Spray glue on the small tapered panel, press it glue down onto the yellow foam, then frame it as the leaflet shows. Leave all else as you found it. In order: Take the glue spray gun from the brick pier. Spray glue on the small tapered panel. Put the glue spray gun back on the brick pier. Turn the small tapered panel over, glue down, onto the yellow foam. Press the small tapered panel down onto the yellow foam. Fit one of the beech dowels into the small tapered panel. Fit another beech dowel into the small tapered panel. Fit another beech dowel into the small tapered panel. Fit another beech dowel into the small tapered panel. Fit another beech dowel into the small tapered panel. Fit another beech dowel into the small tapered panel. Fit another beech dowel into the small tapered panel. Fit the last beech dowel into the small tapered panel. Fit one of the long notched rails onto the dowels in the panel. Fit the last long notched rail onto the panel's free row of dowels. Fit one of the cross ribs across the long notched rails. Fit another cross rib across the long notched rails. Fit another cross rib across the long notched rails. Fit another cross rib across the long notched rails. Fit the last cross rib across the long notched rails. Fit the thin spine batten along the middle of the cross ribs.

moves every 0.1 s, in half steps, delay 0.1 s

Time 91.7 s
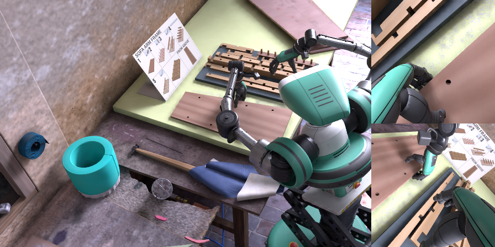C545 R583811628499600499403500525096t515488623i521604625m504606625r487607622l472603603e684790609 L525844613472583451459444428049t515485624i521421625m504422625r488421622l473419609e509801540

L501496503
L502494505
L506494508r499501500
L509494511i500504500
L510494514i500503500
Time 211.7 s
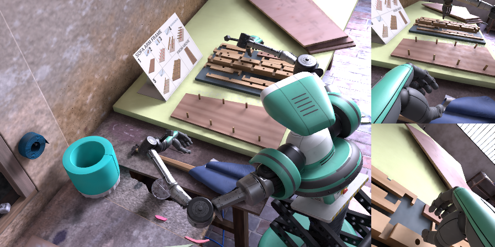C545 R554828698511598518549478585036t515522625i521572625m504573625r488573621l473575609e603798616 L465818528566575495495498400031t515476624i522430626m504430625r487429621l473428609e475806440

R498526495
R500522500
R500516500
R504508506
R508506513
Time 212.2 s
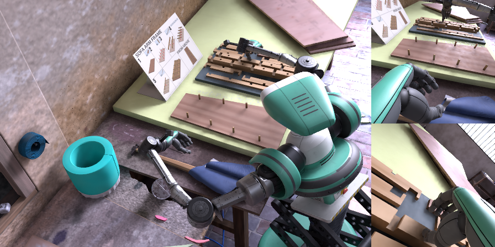C545 R553832698511598518549478585035t515523624i521572625m504573625r488573621l473575609e604800617 L465818528566575495495498400031t515476624i522430626m504430625r487429621l473428609e475806440

R509504518t500498500
R511504517
R509506511
R504506506t501501500
R500500500t501501500
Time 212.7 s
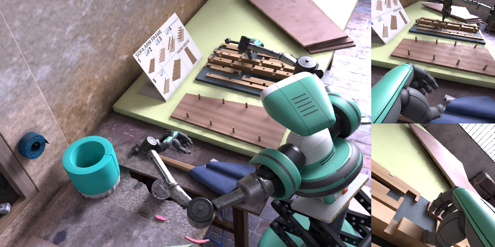C545 R555832701511598518549479585037t515521624i521572625m504573625r488573621l473575609e603800617 L465819528566575495495498400031t515476624i522430626m504430625r487429621l473428609e475806440

R499490497
R498474499
R500464500
R501472498
R501488498
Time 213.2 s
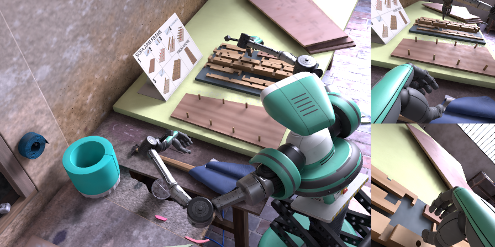C545 R555827700511598518549478585036t515521624i521572625m504573625r488573621l473575609e603797616 L465818528566575495495498400031t515476624i522430626m504430625r487429621l473428609e475806440

hold
hold
R495508490
R489514482
R493522485
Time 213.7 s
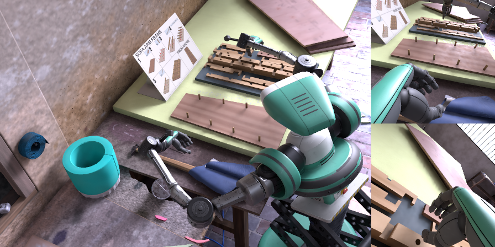C545 R554828699511598518549478585036t515521624i521572625m504573625r488573621l473575609e603798616 L465818528566575495495498400031t515476624i522430626m504430625r487429621l473428609e475806440

R496526492
R501524498
R502516501
R504508506
R506506513t500498500
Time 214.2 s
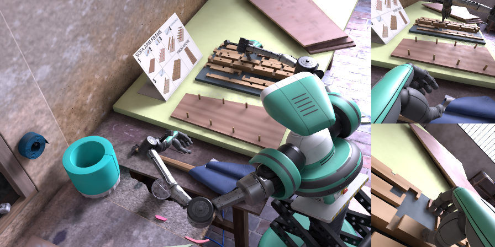C545 R554832698511598518549478585035t515523624i521572625m504573625r488573621l473575609e604800617 L465818528566575495495498400031t515476624i522430626m504430625r487429621l473428609e475806440

R509504518
R511504518
hold
R504504506501500498500
R500498500t501501501e500492500
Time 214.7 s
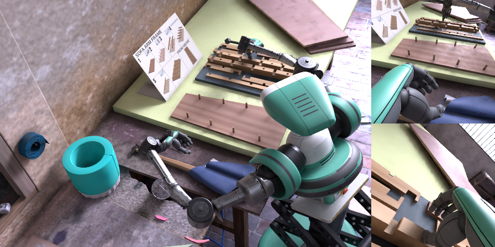C545 R555832701511598518549479585037t515520624i521572625m504573625r488573621l473575609e603800617 L465819528566575495495498400031t515476624i522430626m504430625r487429621l473428609e475806440

R498490499
R498474499t501502501
R498464499t501502500
R501472498
hold
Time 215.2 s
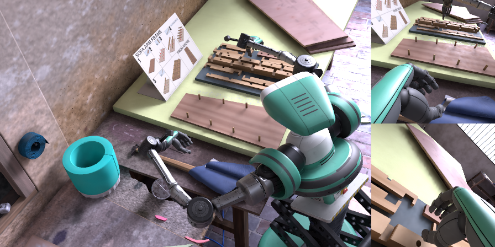C545 R555827700512598518548478585035t515522625i521572625m504573625r488573621l473575609e602797616 L465818528566575495495498400031t515476624i522430626m504430625r487429621l473428609e475806440

R502498501
Rt500499500
R499500497
R494506487
R489514482
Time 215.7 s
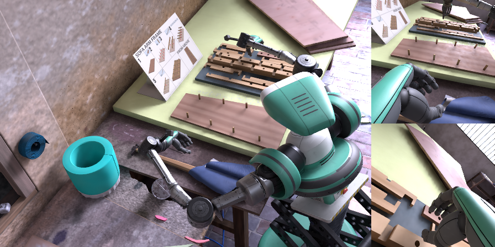C545 R554827700512598518548478585036t515521625i521572625m504573625r488573621l473575609e602797616 L465818528566575495495498400031t515476624i522430626m504430625r487429621l473428609e475806440

R493522485
R498526493
R501522498
R499516502
R502510505
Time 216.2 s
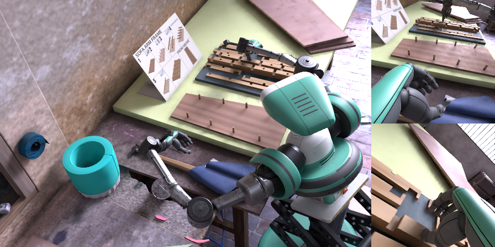C545 R553832698512598519549478585035t515523624i521572625m504573625r488573621l473575609e603800617 L465818528566575495495498400031t515476624i522430626m504430625r487429621l473428609e475806440

R506506513
R511506518t500498500
R509504518
R507506511
R502506505
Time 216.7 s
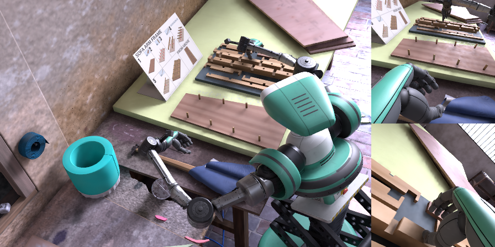C545 R555832701512598518548479585037t514520624i521572625m504573625r488573621l473575609e603800616 L465818528566575495495498400031t515476624i522430626m504430625r487429621l473428609e475806440

R502498501t502501500
R499490497
R499474497
R498464499
R500472500
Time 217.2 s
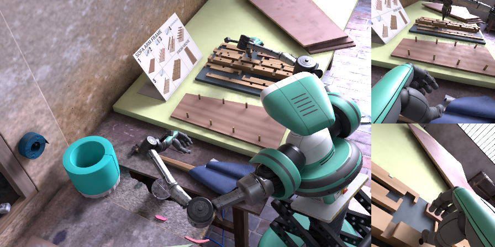C545 R554828701512598518548478585036t515521624i521572625m504573625r488573621l473575609e602798616 L465818528566575495495498400031t515476624i522430626m504430625r487429621l473428609e475806440

hold
hold
Rt499500500
R504500495497500501500
R512504477490500505500e529496508
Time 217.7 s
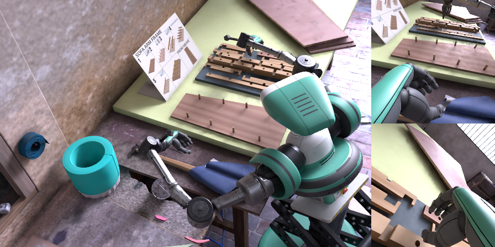C545 R555827700512598518548479585036t515521624i521572625m504573625r488573621l473575609e602798616 L465819528566575495495498400031t515476624i522430626m504430625r487429621l473428609e475806440

R523510457482500511500e554498514
R530512445476500515500e567502515
R530516445474500514500
R519526462482500511500
R509538480490500505500
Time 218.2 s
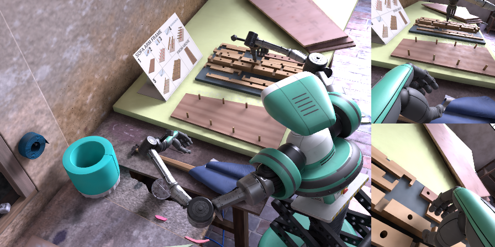C545 R560831688501600501550499587036t515521624i521572625m504573625r488573621l473575609e617799619 L465818528566575495495498400031t515476624i522430626m504430625r487429621l473428609e475805440

R501540492
R501534498
R499522497
R499508497t500496501
Rt500495501
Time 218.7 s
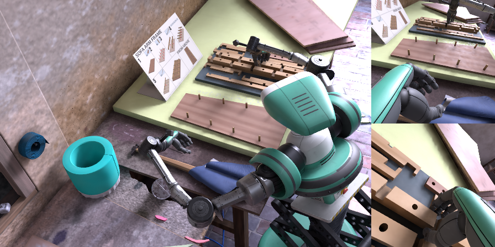C545 R560838687501600499550501587033t515524624i521572625m504573625r488573621l473575609e618802619 L465818528566575495495498400031t515476624i522430626m504430625r487429621l473428609e475805440

hold
Rt501500500i500499500m500499500r500498500l500499500
R500500500t501505500i500495500m500495500r500495500l500495500
hold
Rt500505500i500498500m500495500r500495500l500495500
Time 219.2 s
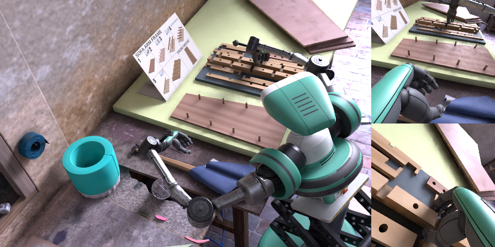C545 R560838687501600499549501587028t515526625i521569626m504569625r487569622l473571609e618802619 L465819528566575495495498400031t515476624i522430626m504430625r487429621l473428609e475805440

Rt500505500i500501500m500495500r500501500l500495500
Rt500505500m500495500l500495500
Rt500503499i500497500m500499500r500499500l500496500
Rt501513496i500491498m500497498
Rt501519493i500488497m500495497r500497499
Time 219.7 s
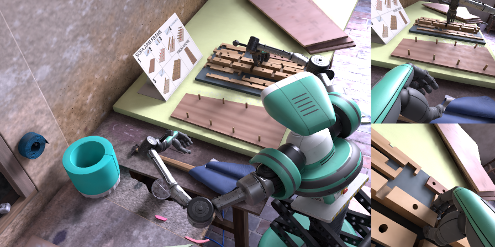C545 R560838687501600499549501587023t516529624i521568625m504567625r487569622l472566609e618802619 L465818528566575495495498400031t515476624i522430626m504430625r487429621l473428609e475805440

Ri500490497r500497499
Rt501519494i500490497m501494498
Rt501520494i499489498l500498500
Rt501521493i499488497
hold
R500486500t502524492i500487496m500494498l500498500
R500468500t502526491i500486496m500493498r500497499
R499446497l500497499
R495432490500502500500
